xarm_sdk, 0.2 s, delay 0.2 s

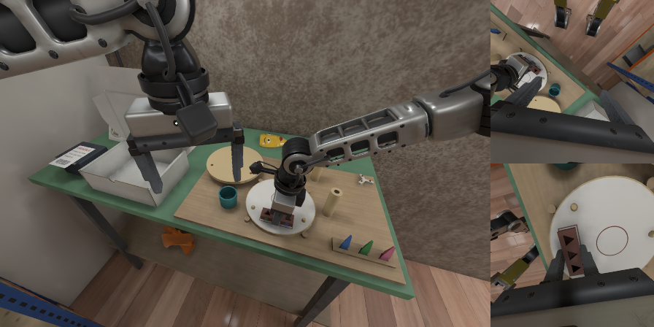R 399 -167 47, 4 7 -100, 87 -49 0, 30. L 341 10 282, 0 0 -100, 0 100 0, 110. Base. Camera 123 -18 484, 75 -16 -64, -21 -98 0
right.set_servo_cartesian([399.2, -167.4, 46.7, 180.0, -4.8, 60.7])
right.set_gripper_position(228)
left.set_servo_cartesian([341.1, 10.0, 281.6, -180.0, 0.0, 180.0])
left.set_gripper_position(850)
base.move(0.0, 0.0, 0.0)

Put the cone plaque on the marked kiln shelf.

right.set_servo_cartesian([398.9, -167.4, 39.8, 179.9, -4.9, 60.7])
right.set_gripper_position(1)
left.set_servo_cartesian([341.0, 9.9, 281.6, -180.0, 0.0, 180.0])
